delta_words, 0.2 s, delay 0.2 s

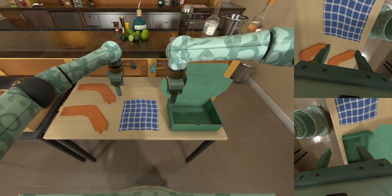R 104 374 337, 1 100 -1, -1 1 100, 72. L -145 432 448, 0 100 -1, 0 -1 -100, 72. Base. Head 0 49. Camera 679, 0 75 66, 100 0 0

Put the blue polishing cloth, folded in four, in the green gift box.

R left 50 down 34 away 71 tipaway 1 close 19 L right 1 tipaway 0 close 19 B500500500
